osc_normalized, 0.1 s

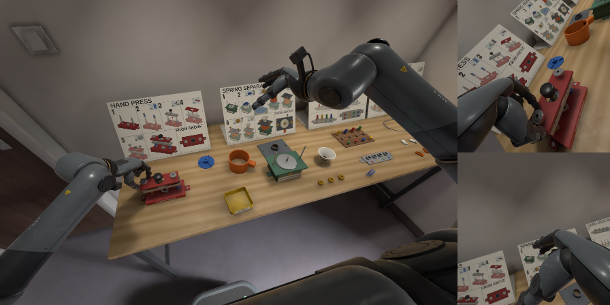R 552 -224 417, 47 60 -64, 84 -53 12, 96, tips 17 -13 122, 29 106 124, 6 107 125, -18 107 121. L 551 212 124, 0 -1 -100, -84 55 -1, 20, tips 17 -21 124, 26 -72 125, 6 -44 75, -13 -40 66. Base. Head -14 47. Camera 127 -20 656, 66 -17 -73, -25 -97 0

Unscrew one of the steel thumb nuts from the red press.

[0.000, 0.000, 0.000, 0.000, 0.000, 0.000, -1.00, 0.000, 0.000, 0.000, 0.000, 0.000, 0.000, 0.000, 0.000, 0.000, 0.000, 0.000, 0.000, 0.001, -0.001, -0.014, 0.000, 0.000, 0.000, 0.58, 0.000, 0.000, 0.000, 0.000, 0.000, 0.000, 0.000, 0.000, 0.000, 0.000, 0.000, 0.000, 0.000, 0.000, 0.000, 0.000, 0.000]
